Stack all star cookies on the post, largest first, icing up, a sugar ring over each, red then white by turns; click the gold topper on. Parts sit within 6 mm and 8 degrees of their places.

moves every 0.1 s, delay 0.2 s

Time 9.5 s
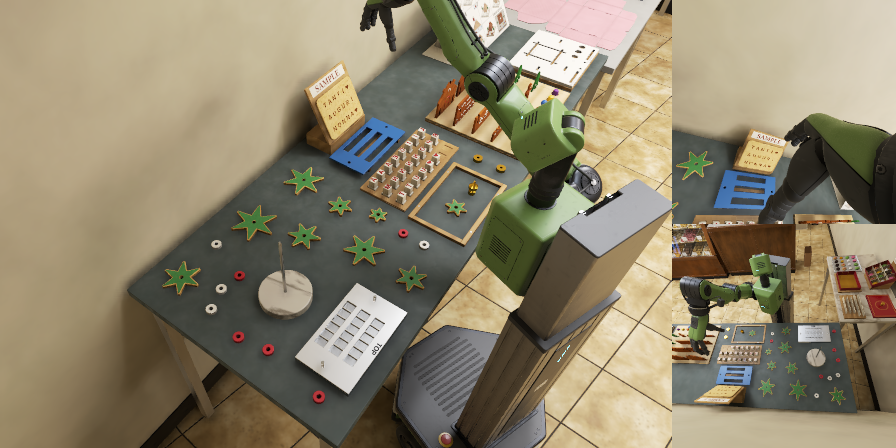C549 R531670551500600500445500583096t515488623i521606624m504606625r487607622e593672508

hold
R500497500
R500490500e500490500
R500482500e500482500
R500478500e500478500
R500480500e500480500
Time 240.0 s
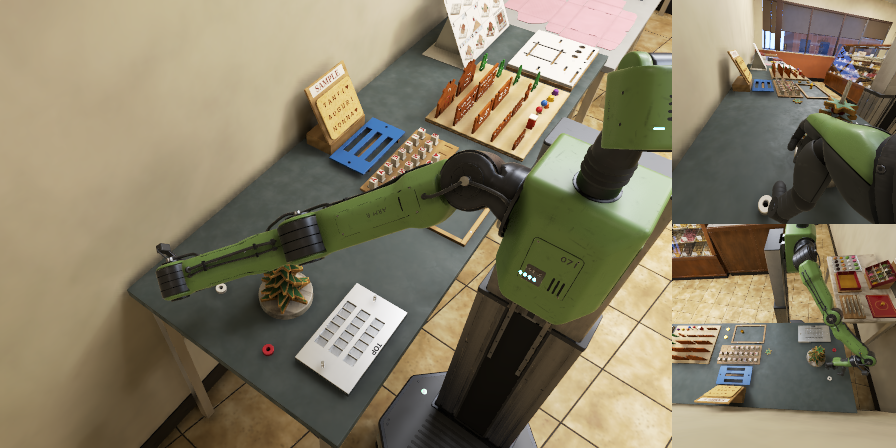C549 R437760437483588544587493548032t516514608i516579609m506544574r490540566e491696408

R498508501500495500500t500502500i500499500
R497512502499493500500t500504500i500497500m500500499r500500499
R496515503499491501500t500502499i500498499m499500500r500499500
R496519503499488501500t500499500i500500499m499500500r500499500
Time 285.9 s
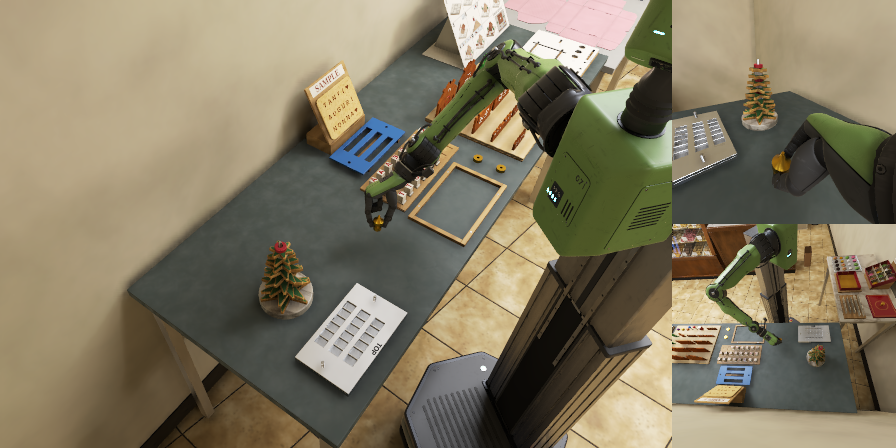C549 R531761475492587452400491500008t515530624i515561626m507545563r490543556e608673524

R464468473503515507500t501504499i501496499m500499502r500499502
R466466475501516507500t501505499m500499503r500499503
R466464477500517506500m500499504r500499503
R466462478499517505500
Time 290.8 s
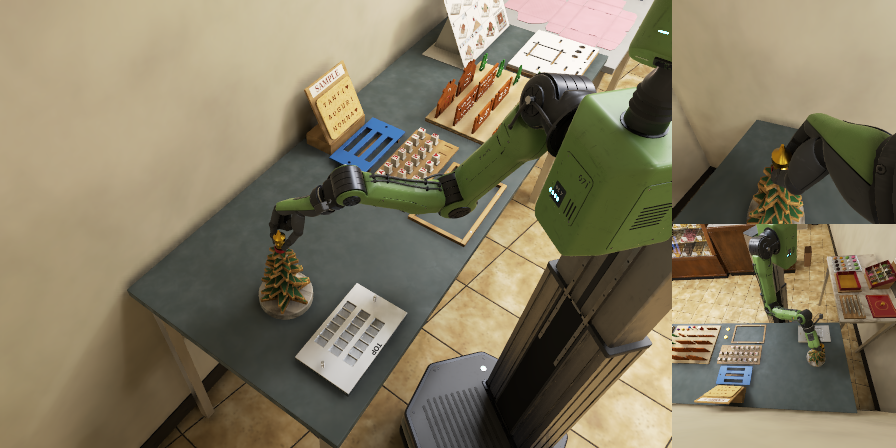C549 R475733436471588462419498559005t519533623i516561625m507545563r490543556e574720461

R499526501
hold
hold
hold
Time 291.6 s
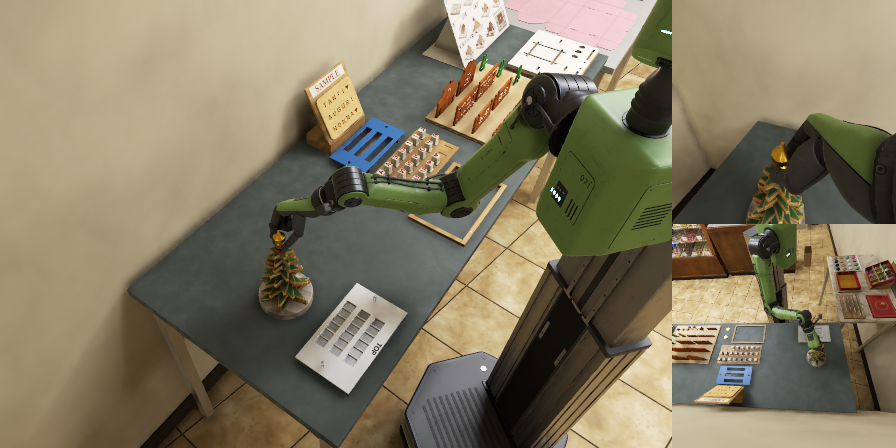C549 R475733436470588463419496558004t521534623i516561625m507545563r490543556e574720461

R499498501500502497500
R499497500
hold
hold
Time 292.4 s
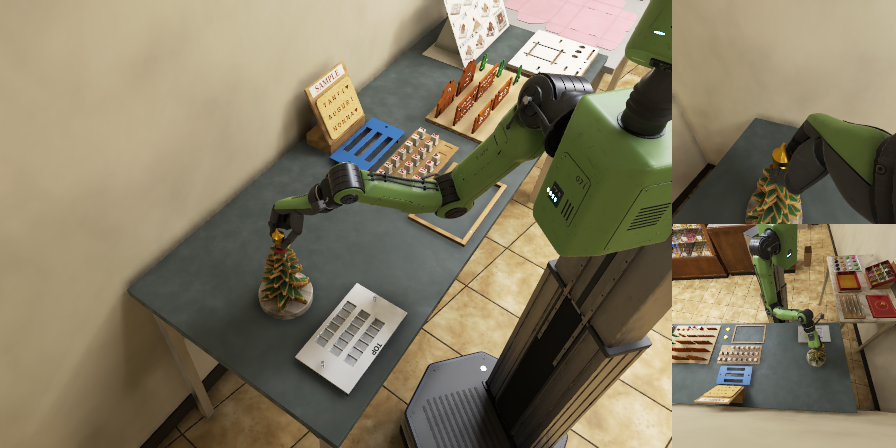C549 R474732436473589463420500560005t520534623i515562625m507545563r490543556e572720461

R500485500500501500500i502479492m500500501r500500501
hold
R500500500
R500505500
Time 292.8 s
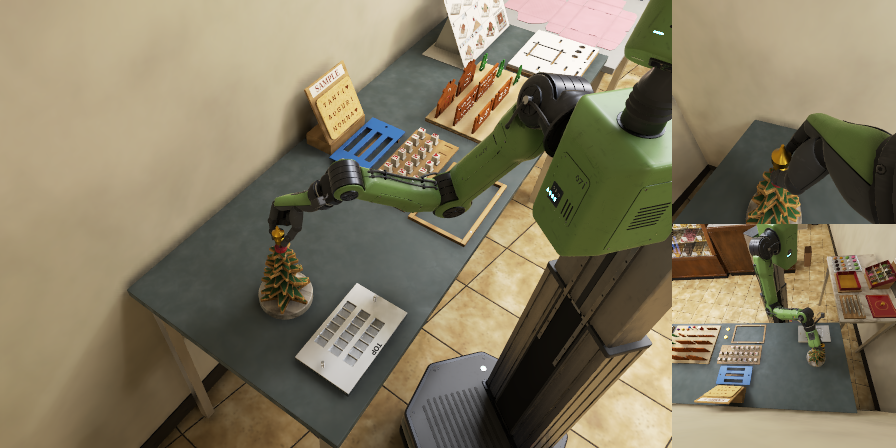C549 R474728436472589464420500561007t519532624i515561625m507546561r490544555e571719461

R500506500
hold
hold
hold
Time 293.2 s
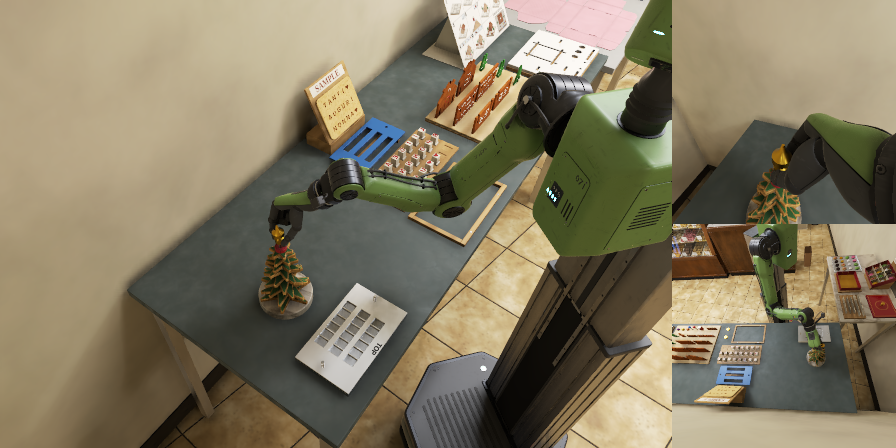C549 R474729436472589463420500561006t519532624i515561625m507546562r489544555e571719461

R500503500
R500506500500499500500t501519493i504480492r500499500
R501509500
R501512500
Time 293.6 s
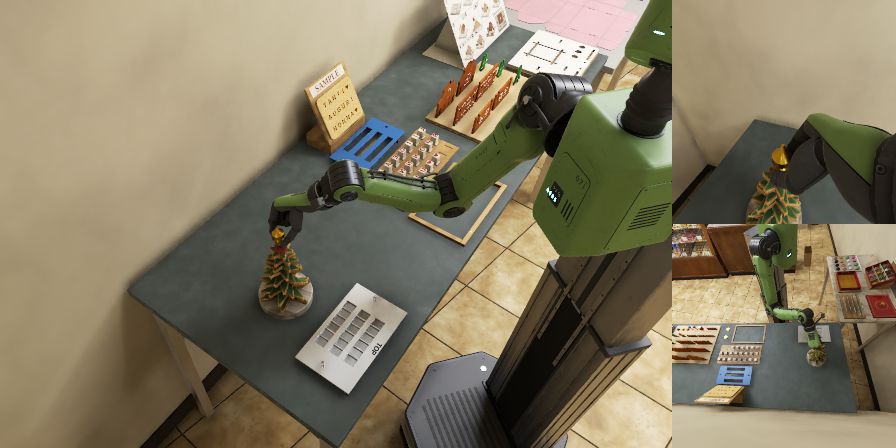C549 R474730436473589463420500560006t519532624i515561625m507546562r489544556e571719461

R500513500500499500500
R500515500500499500500t501522492i503478492
R500517500t500526489i503475489m500499500
R499518499t498529488i503470486
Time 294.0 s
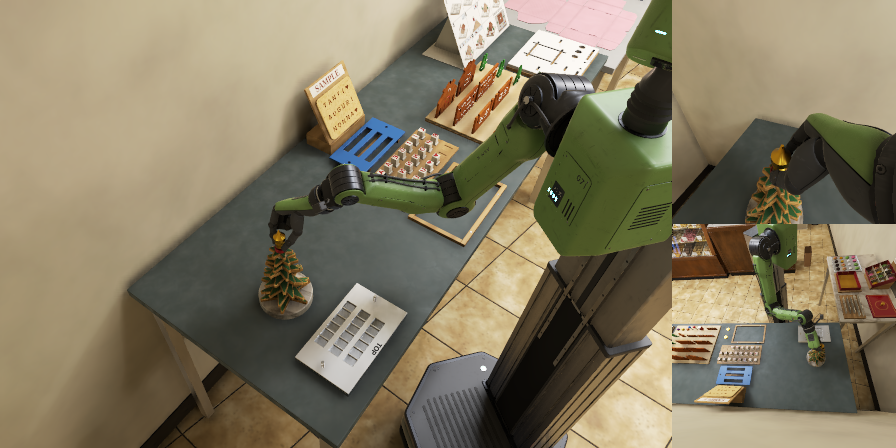C549 R474733436472588463419499559007t520531624i517561625m507546562r489543556e573720461

Rt498533485i503466482
Rt499536482i505463479
R499518500t501540479i507460476
R500518500501500496500
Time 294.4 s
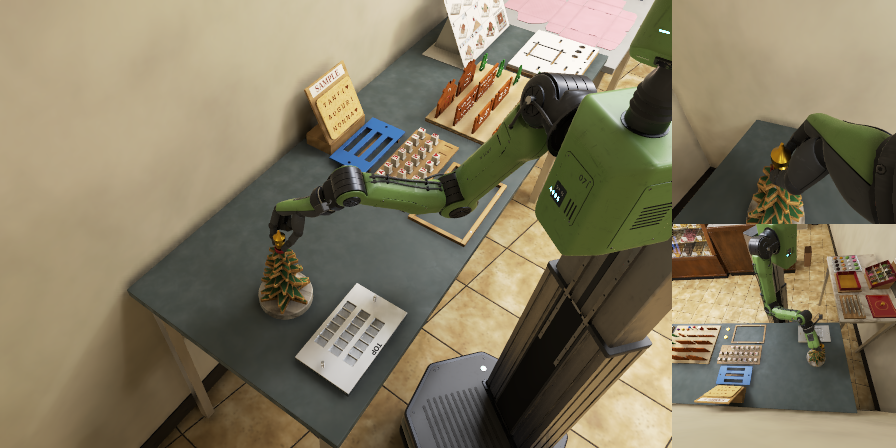C549 R474733436470588462419498559005t520532624i517561625m507545562r489543556e574720461

Rt501539479
R499519501
R499522501
R500526501500500496500
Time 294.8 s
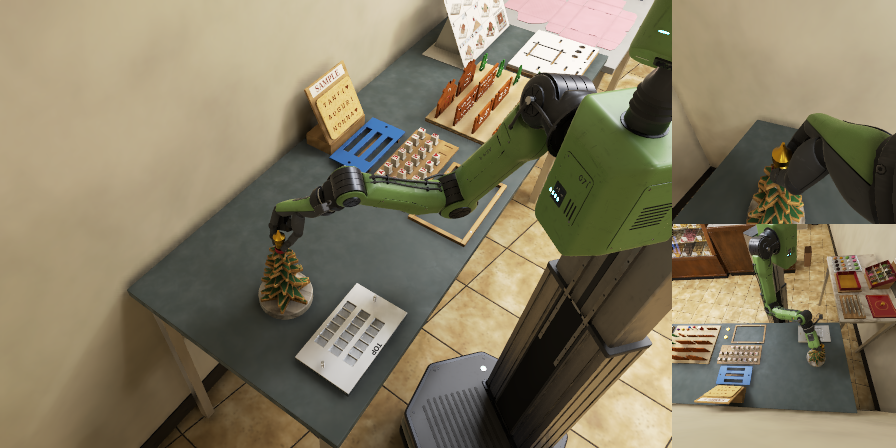C549 R474734436470588462419498558005t520533623i516561625m507545562r489543556e574720461

R500527501
hold
hold
R499522502
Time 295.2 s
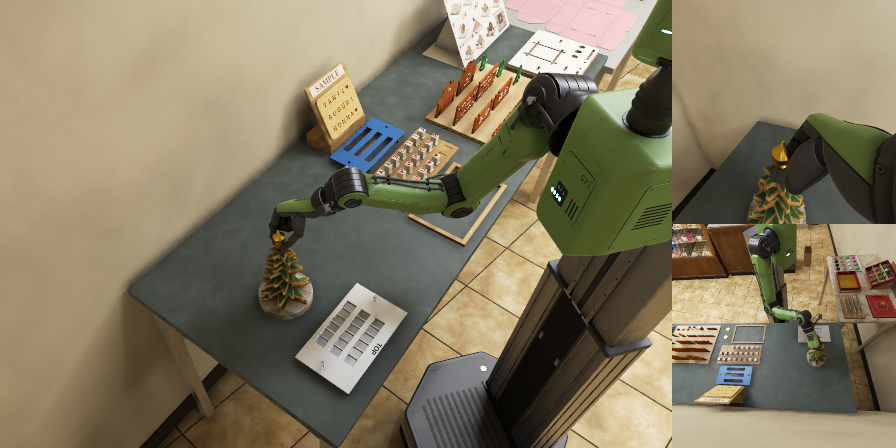C549 R475734436469587462419496558004t521534623i516562624m507545562r489543556e575720461

R499516502
R499508501500501495500
R499500501500502496500
R499498501
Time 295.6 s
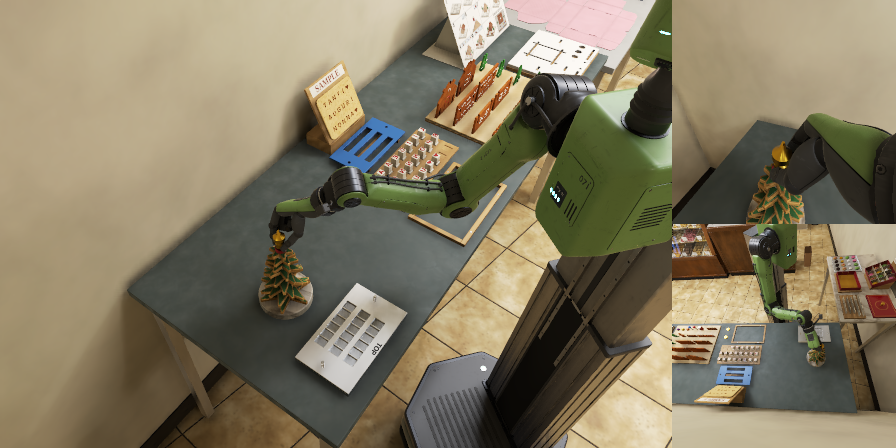C549 R475734436470588463419497558004t521534623i516562624m507545562r489543556e574720461

R499498500
R500498500
hold
Rt500535482i508461479
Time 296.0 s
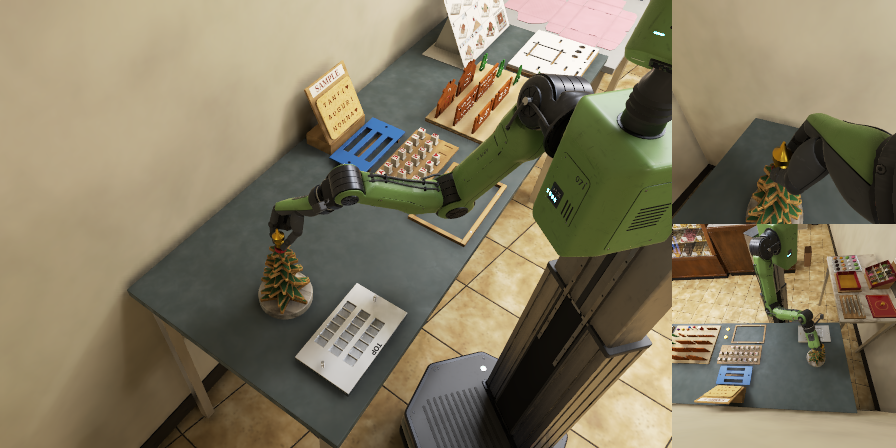C549 R475733436472589463420500560004t521534623i515562625m507545562r489543556e573720461

R499500500t499528487i507467484
R499498500t500534483i508462480
R500490500500501500500t498528487i506468485m500501500
R500483500t498521492i505475490m500501499r500501499
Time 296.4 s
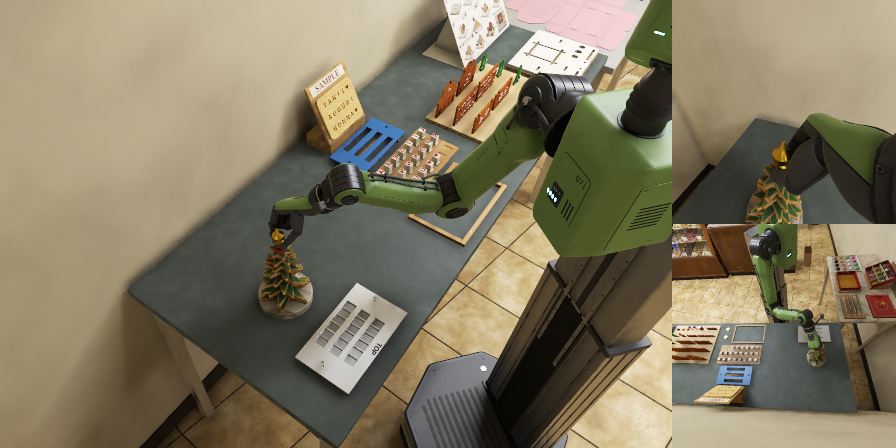C549 R474732436472589463420500560005t521534623i515562625m507545562r489543556e573720461

Rt497517494i504479492
R500500500
R500505499m500500501r500500501
R500505499
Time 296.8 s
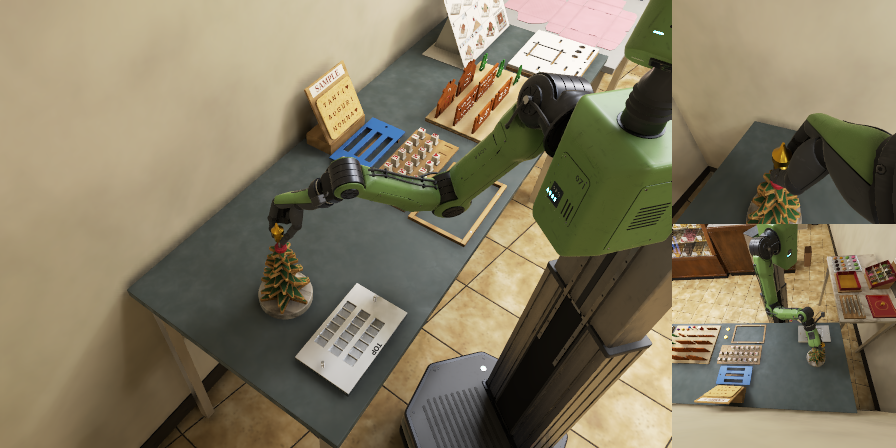C549 R474728436472589463420500561006t519533624i515562625m507546561r489544555e571719461

Rt501519493i502479492r500499501
R500502500
hold
Rt503519494
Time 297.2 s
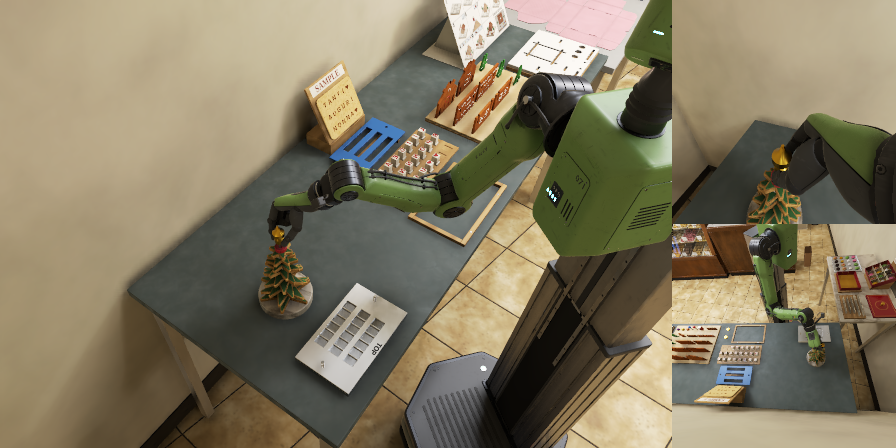C549 R474729436472589463420500560006t518532624i516562625m507546562r489543556e572719461

hold
R501502500
R501506500
R500510500500499500500
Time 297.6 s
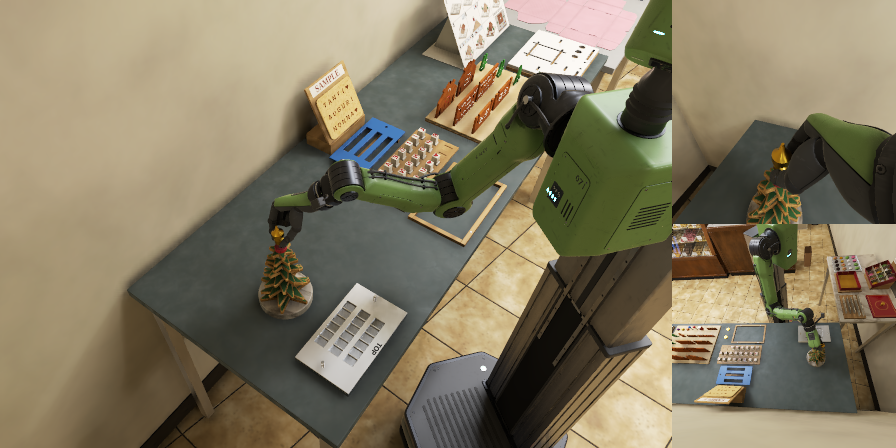C549 R474730436472589463420500560006t520532624i515561625m507546562r489543556e572719461

R500513500
R500514500500499500500
R501515500t499522492i504478492
R500518500t500526489i505475489
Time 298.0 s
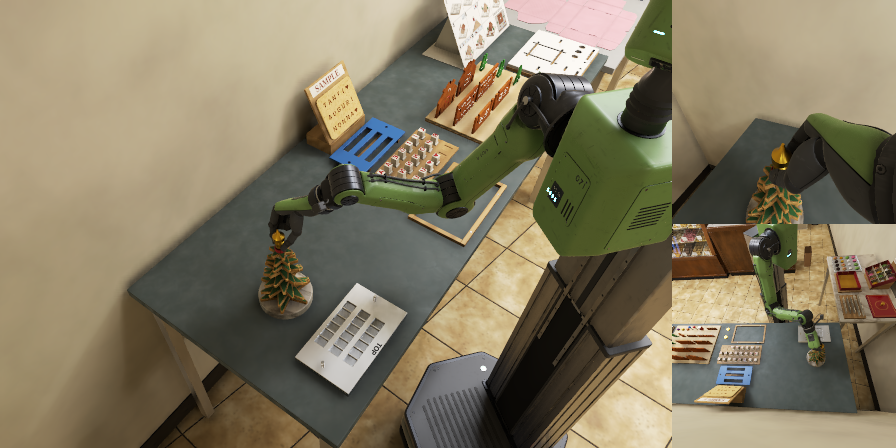C549 R474733436472588463420499559006t521532624i515561625m507546562r489543556e573720461

R500519500t498529487i506470486
R500519500501500496500t498532485i507466483
R500519500501500496500t499536482i508463480
Rt499539479i509460477
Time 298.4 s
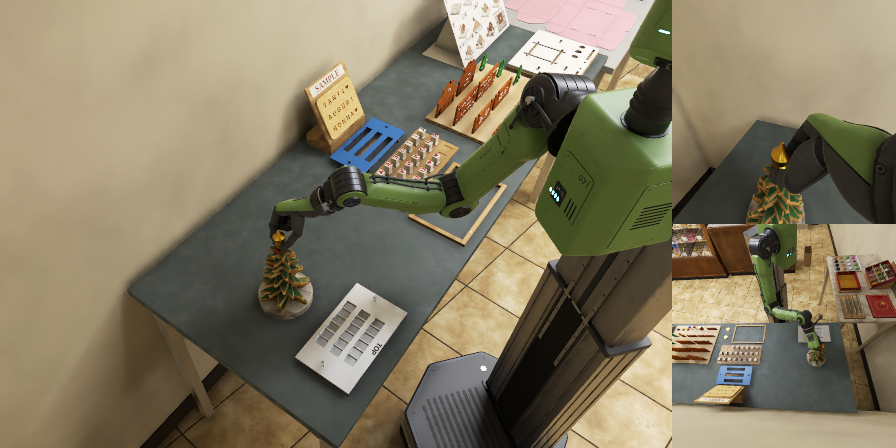C549 R474734436470588462419498559005t522533624i516561625m507546562r489543556e574720461

hold
hold
R499522500500500496500
R499525500
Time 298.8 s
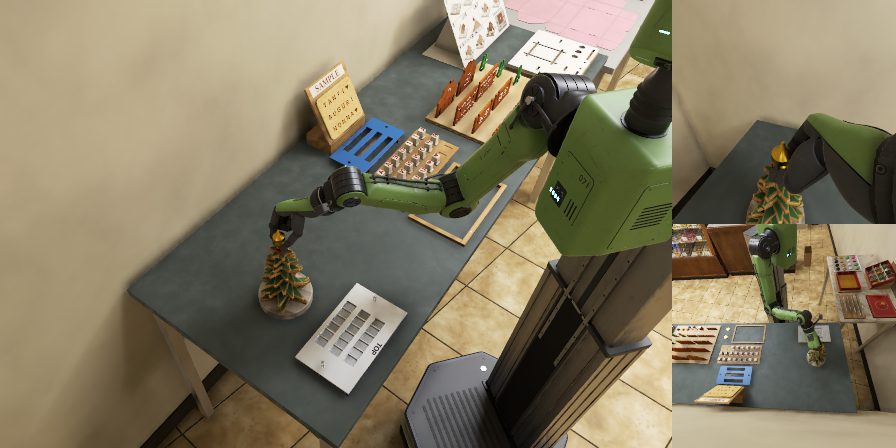C549 R474734436470588463419497558005t522534623i516561625m507546562r489543556e574720461

R500526500
hold
hold
R500523501
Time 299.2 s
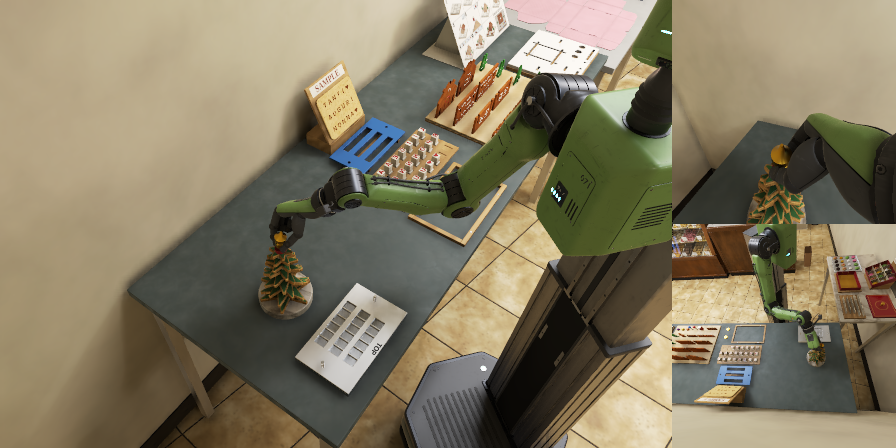C549 R474735436469587462419496558003t523535623i516560624m507546562r489543556e575720461

hold
R500522501
R500520501
R500516501500501494500
R500508501
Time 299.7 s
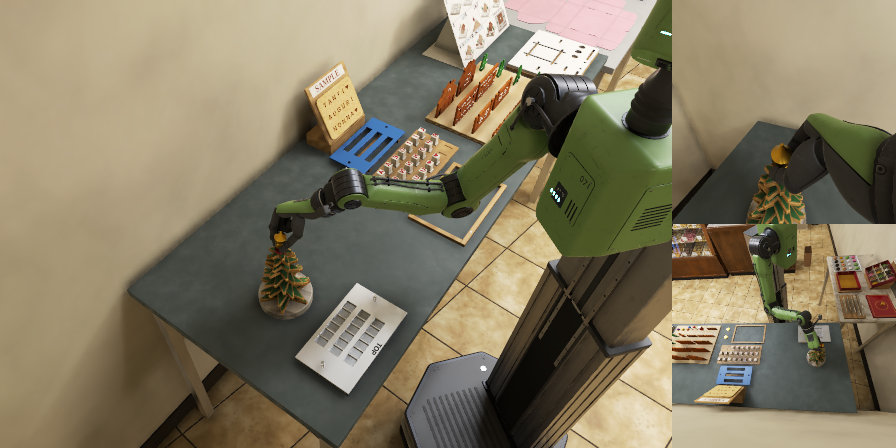C549 R474735436469587462419496558003t523535623i516559624m507546562r489543556e575720462

R500500500500502495500
R500498500
R500497500
hold
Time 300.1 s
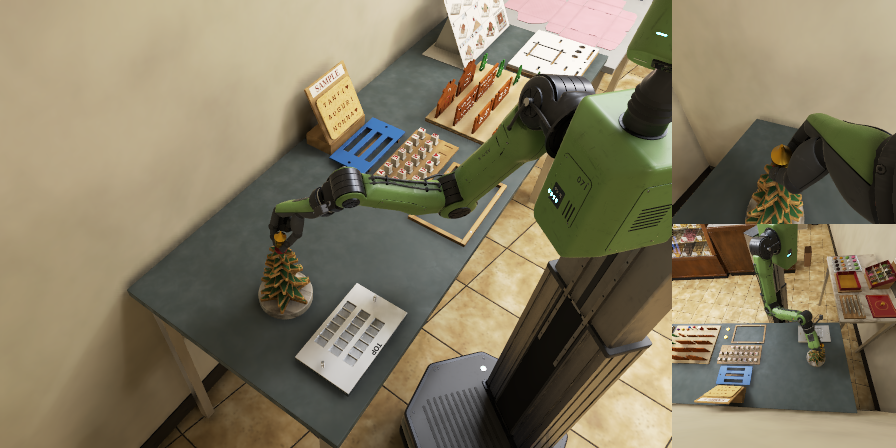C549 R474734436471588463419498559003t523535623i516560624m507546562r489543556e574720461

hold
hold
R501488499500501499500
R502480499500502499500t497523488i506473483
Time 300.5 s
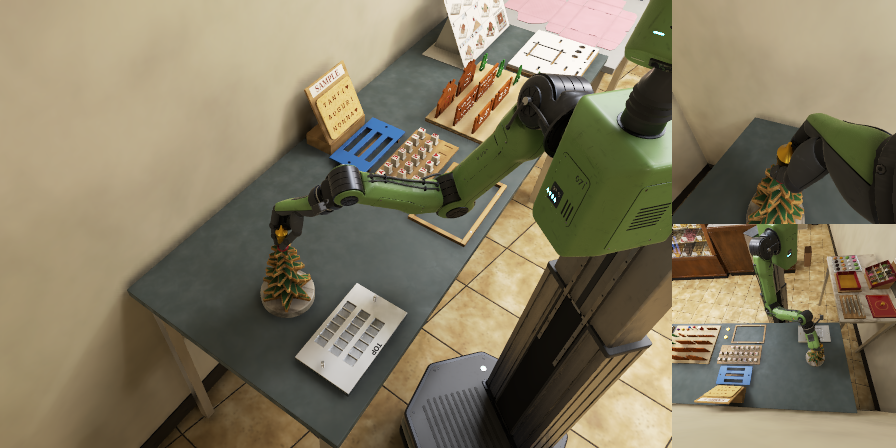C549 R474734436472589463420499559000t521543620i517550622m507546562r489543556e573720461

R501485499t496521489i506474484
R500498498500500500500t494515494i504480490
R499505499t494516493i504479489
R500506500
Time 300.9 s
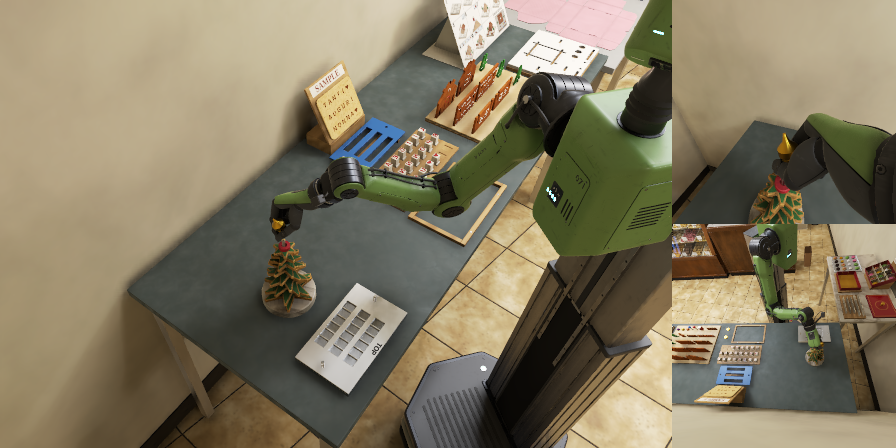C549 R474728436472589464421500561000t524545619i517550622m507546562r489543556e571719461

R500503500t494512496i503484493r500501499
Rt494508498i502488495
Rt495508498
Ri502488495
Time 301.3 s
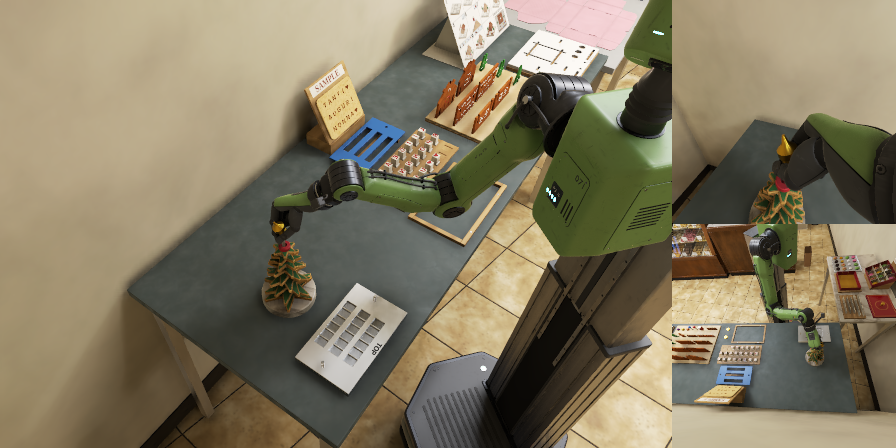C549 R474730436473589463420500560000t522543621i517551623m507546562r489543556e571719461

Rt496507497i502490496r500499501
R501497501t496506498
R501494501t496505498i502491496
R499496500499501502500
